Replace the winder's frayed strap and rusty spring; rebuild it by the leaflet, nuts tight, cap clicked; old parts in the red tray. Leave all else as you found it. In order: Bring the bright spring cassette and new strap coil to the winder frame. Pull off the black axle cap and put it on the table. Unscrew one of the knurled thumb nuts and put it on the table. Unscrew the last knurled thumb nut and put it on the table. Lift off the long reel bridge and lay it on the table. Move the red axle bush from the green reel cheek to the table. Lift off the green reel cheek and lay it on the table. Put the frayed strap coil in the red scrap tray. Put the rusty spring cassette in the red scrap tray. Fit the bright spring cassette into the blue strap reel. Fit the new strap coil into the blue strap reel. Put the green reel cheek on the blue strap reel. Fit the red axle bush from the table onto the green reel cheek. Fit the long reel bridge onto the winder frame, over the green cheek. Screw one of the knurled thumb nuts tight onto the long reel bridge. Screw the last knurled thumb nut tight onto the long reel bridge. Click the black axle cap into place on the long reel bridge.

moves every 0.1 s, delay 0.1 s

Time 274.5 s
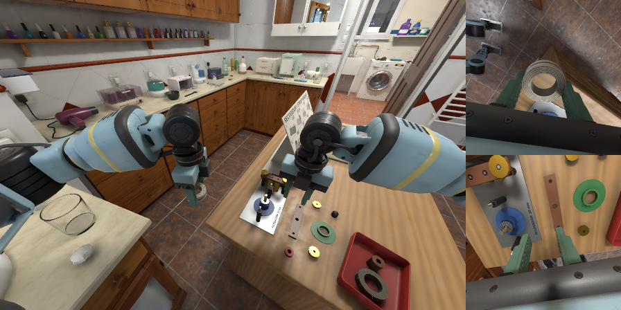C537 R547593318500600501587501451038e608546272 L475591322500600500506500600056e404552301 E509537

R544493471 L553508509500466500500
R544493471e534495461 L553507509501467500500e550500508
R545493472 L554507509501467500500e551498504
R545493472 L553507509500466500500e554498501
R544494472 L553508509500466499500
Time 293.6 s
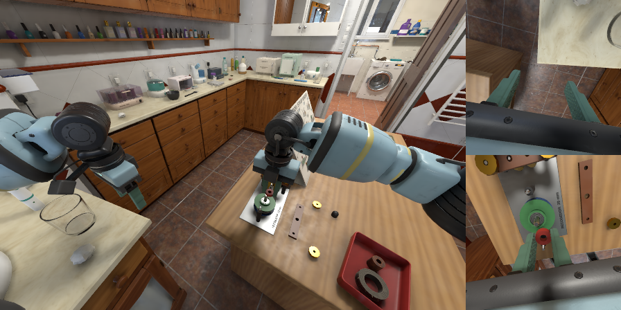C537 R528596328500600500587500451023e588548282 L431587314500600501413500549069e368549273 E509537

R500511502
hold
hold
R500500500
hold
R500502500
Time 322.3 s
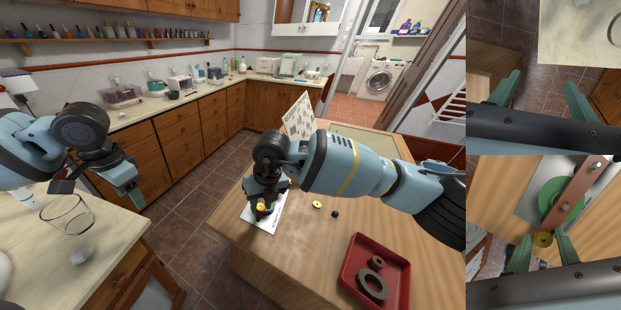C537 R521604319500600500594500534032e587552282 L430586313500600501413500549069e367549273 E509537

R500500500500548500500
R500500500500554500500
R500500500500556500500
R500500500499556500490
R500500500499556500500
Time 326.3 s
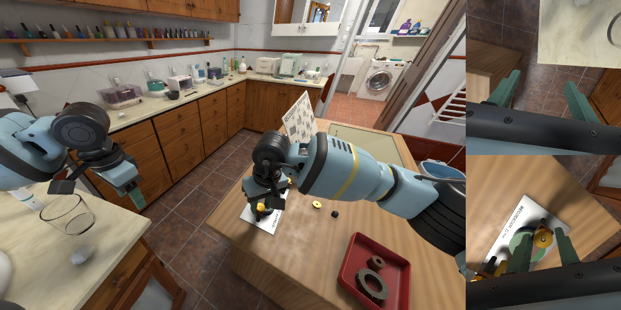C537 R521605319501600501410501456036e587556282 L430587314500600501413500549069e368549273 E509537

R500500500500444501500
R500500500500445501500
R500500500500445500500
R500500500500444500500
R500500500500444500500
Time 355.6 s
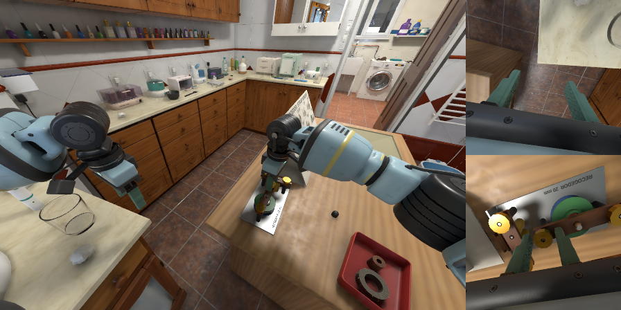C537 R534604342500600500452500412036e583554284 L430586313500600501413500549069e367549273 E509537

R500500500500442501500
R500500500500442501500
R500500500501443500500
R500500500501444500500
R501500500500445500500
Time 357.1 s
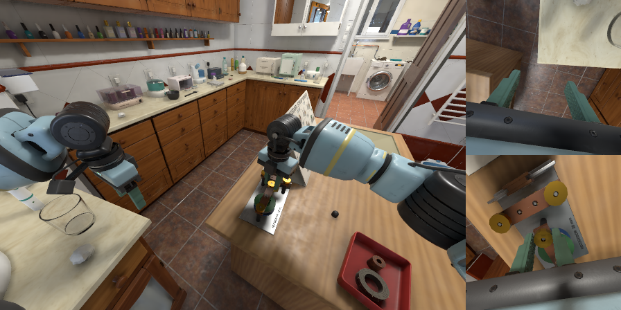C537 R534604342500600501564500423027e583553284 L430586313500600501413500549069e367549273 E509537

R500500500500558500500
R500500500499559500500
R500500500499558500500
R500500500499557500500
R500501499499556500500
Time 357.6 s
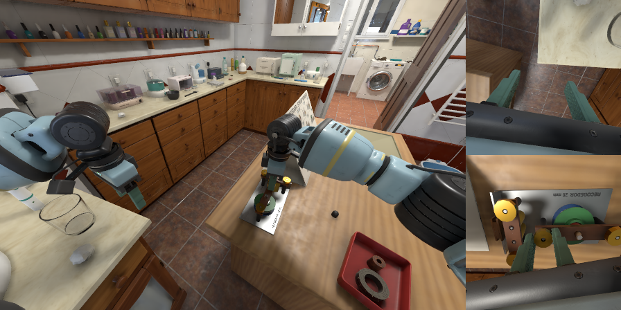C537 R534604342500600500460500408027e583555284 L430586313500600501413500549069e367549273 E509537

R500501499499556500500
R500501499499556500500
R500501499499556500500
R500501500499556500500
R500501500499556500500
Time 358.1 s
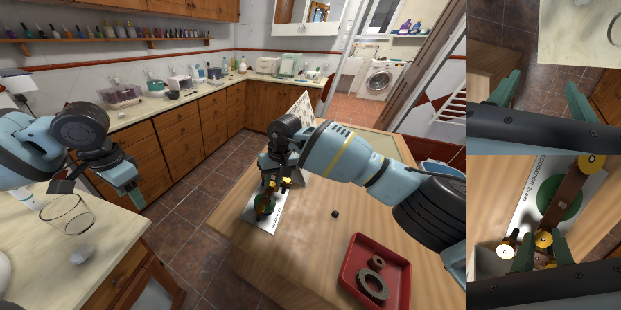C537 R534604342500600500400500491027e583556284 L430586313500600501413500549069e368549273 E509537

R500501500500556500500
R500501499500555500500
R500501499500555500500
R500501500500557500500
R500501500499558501500
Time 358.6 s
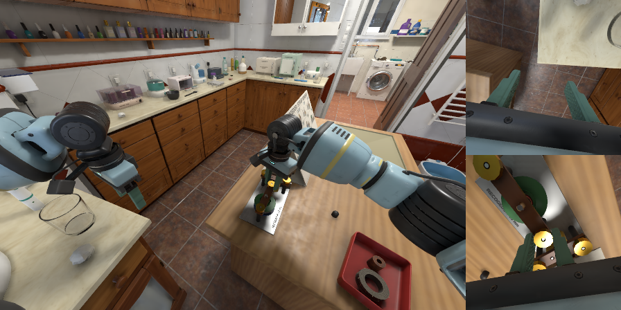C537 R534604342500600501453500588027e582559283 L430586313500600501413500549069e368549273 E509537

R500501500499558501500
R500501500500558500500
R500501499499543500500
R500501499499519500500
hold
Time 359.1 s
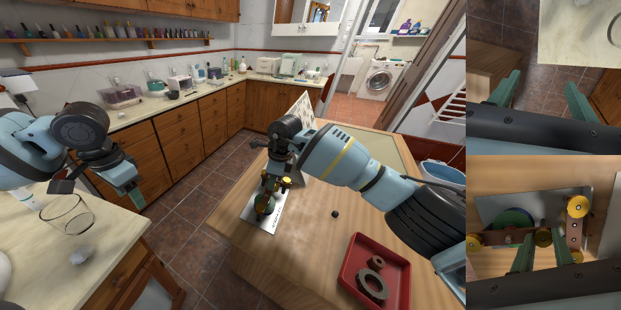C537 R534604342500600501544499590027e582561283 L430586313500600501413500549069e368549273 E509537

hold
R500501500500480500510
R500500500500460500509
R500500500500449500500
R500500500500444500500
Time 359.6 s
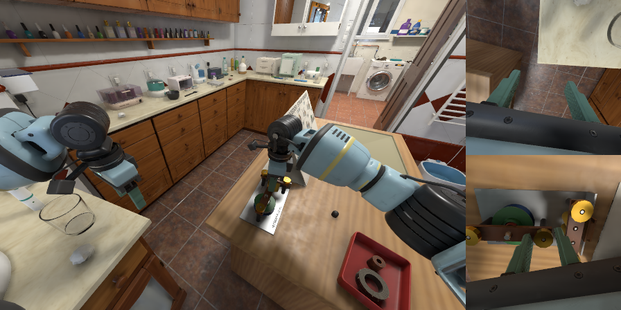C537 R534604342499600501517499599036e582560283 L430586313500600501413500549069e367549273 E509537

R500500500500442500500
R500499500501442500500
R500499500501443500500
R500500500501444500500
R500500500500444500500
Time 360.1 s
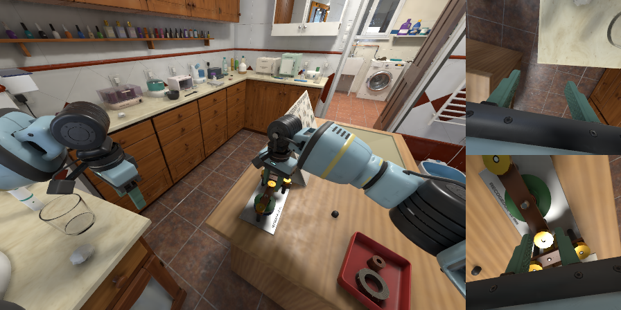C537 R534604342500600500414500551036e583557283 L430586313500600501413500549069e367549273 E509537

R500500500500444500500
R500500500500444500500
R501500500501445500500
R500500500501445500500
R500500500500444500500
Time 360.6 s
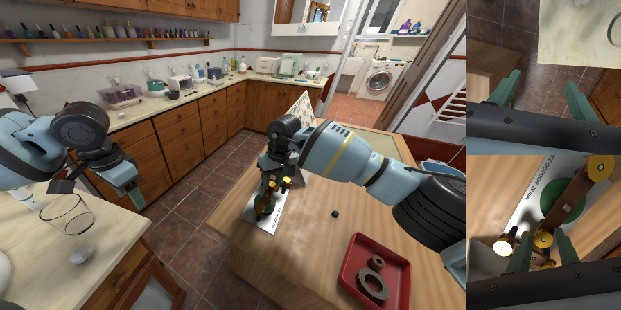C537 R534604342500600500413500450036e583555284 L430586313500600501413500549069e368549273 E509537

R500500500500443500500
R500500500500443500500
R500500500500442500500
R500500501500441500500
R500500501500442500500
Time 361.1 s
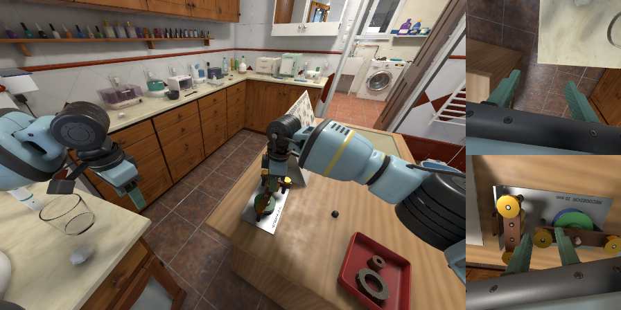C537 R534604342501600500494500400036e583554284 L430586313500600501413500549069e367549273 E509537

R500500500500444500500
R500500499500444500500
R501500500500444500500
R501499501500445500500
R500499500500445500500
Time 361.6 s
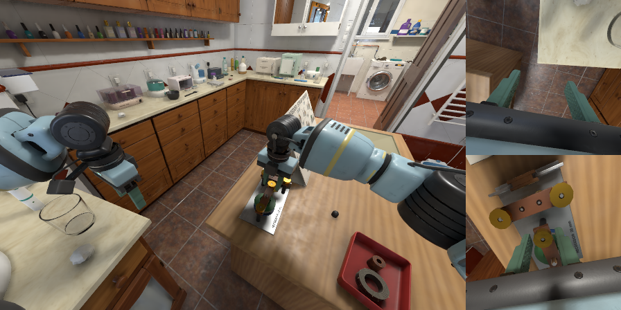C537 R534604342501600500591499458036e583552284 L430586313500600501413500549069e367549273 E509537

R500500500500460500485
R500501500500500500500
R500501500500534500500
R500501500500550500500
R500501500500555500500
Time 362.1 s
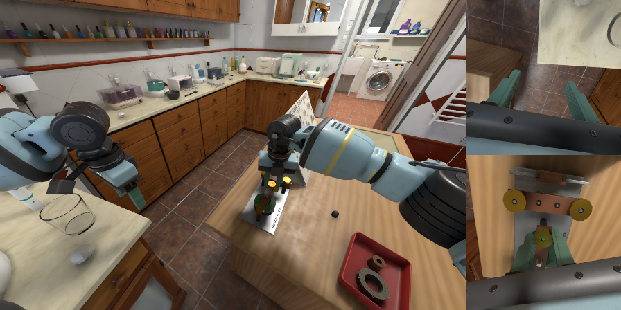C537 R534604342501600501597500476027e583552284 L430586313500600501413500549069e368549273 E509537

R500501500500556500500
R500501500499556500490
R500501500499557501500
R500501500500558500500
R500501500500558500500
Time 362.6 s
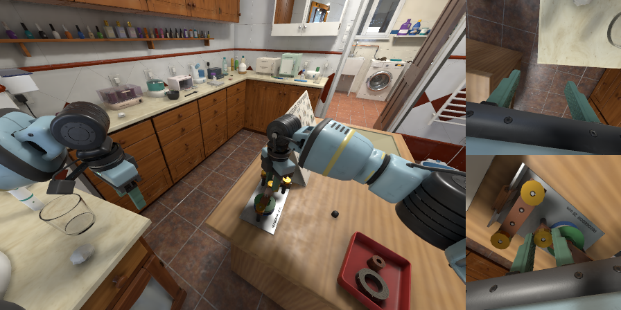C537 R534604342500600500526500403026e583554284 L430586313500600501413500549069e368549273 E509537

R500501500500558500500
R500501500499557500500
R500501500499557500500
R500501500499556500500
R500501499499555500500
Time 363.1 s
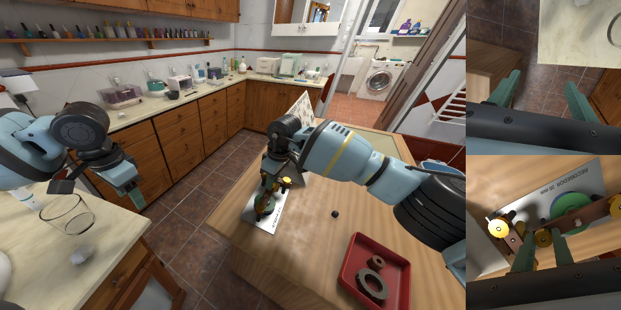C537 R534604342500600500419500442026e583556284 L430586313500600501413500549069e368549273 E509537

R500501499500556500500
R500501499500556500500
R500501500499556500500
R500501500499556500500
R500501500500555500500
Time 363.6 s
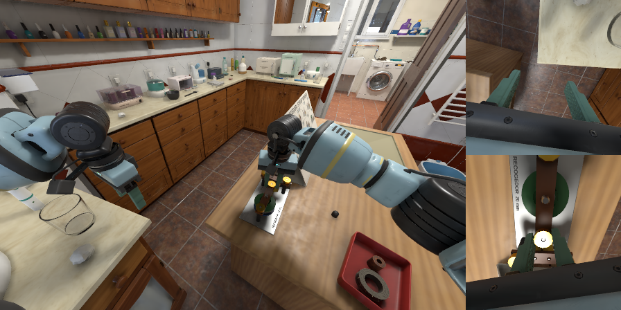C537 R534604342500600500406500533026e583557284 L430586313500600501413500549069e368549273 E509537

R500501500500555500500
R500501499499557500500
R500501500499558500500
R500501500499558500500
R500501500500558500500
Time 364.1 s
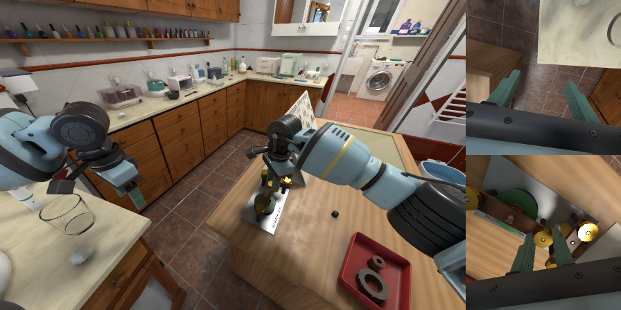C537 R534604342500600501485499599026e582560283 L430586313500600501413500549069e368549273 E509537

R500501500500543500500
R500501500500519500500
hold
hold
R500501500500481500510
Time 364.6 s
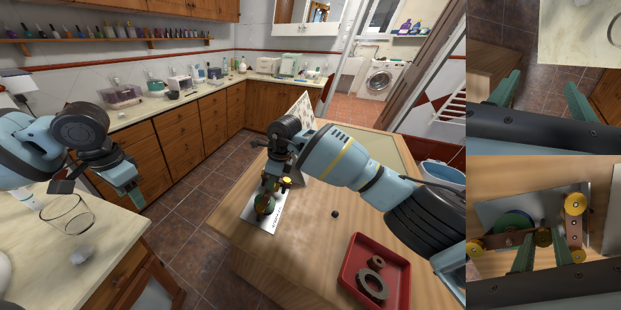C537 R534604342500600501544499590026e582561283 L430586313500600501413500549069e368549273 E509537

R500501500500460500500
R500500500500449500500
R500499500500444500500
R500499500500442500500
R500499500500442500500
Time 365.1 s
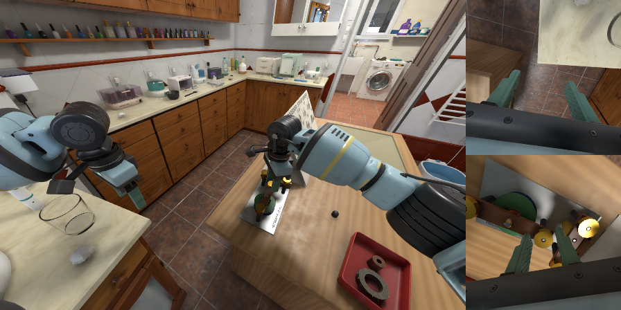C537 R534605342500600500464500593036e582559283 L430586313500600501413500549069e367549273 E509537

R500500500501442501500
R500500500501442501500
R500500500500442500500
R500500500500442500500
R500500500501442500500
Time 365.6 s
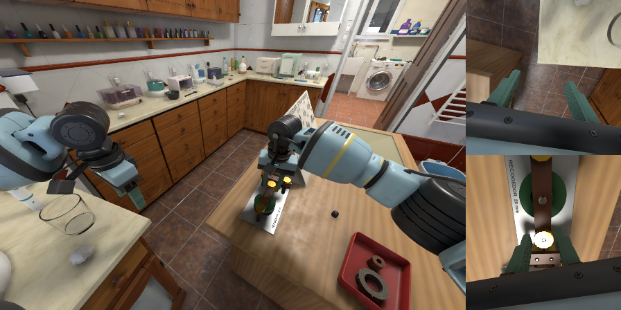C537 R534604342500600500402500519036e583557284 L430586313500600501413500549069e367549273 E509537

R500500500501442500500
R500500500500442500500
R500500500500442500500
R500499500500442500500
R501500500500442500500
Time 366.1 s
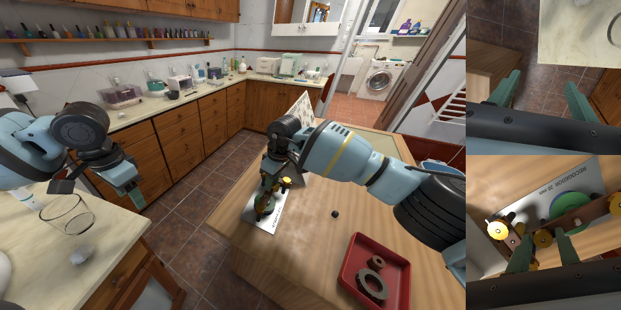C537 R534605342500600500439500421036e583555284 L430586313500600501413500549069e367549273 E509537

R500500500501442500500
R500500500501442500500
R500500500500442500500
R500500500500442500500
R500500500500442500500
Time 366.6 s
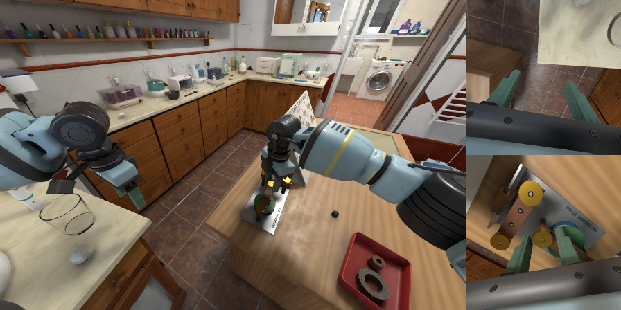C537 R534604342501600500554500416036e583553284 L430586313500600501413500549069e367549273 E509537

R501500500500441500500
R500500501500441500500
R500500501500442500500
R500500500500442500500
R500500500500449500484
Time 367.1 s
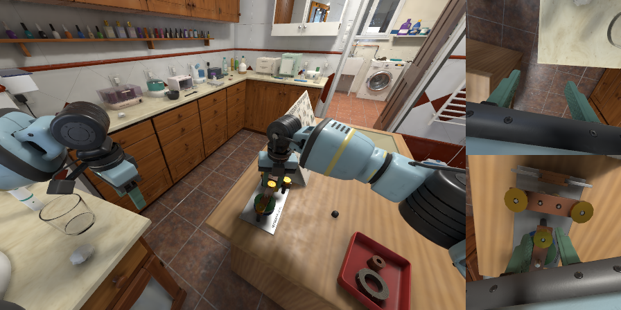C537 R534604342500600500599500512036e584552284 L430586313500600501413500549069e368549273 E509537

R500500500500486500500
R500500500500526500500
R500500500500547500500
R500500500500554500500
R500500500500556500500
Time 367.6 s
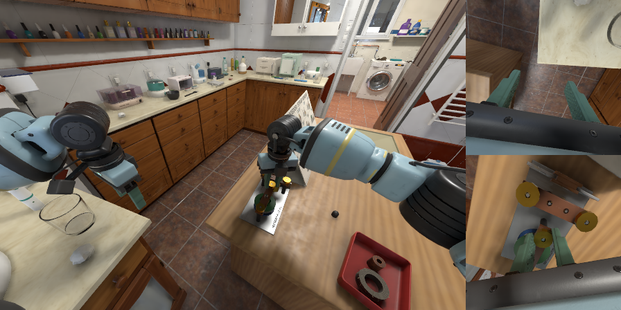C537 R534604342500600501600500504027e584552284 L430586313500600501413500549069e368549273 E509537

R500500500499556500490
R500500500499556500500
R500500500500556500500
R500500500500556500500
R500500500499556500500
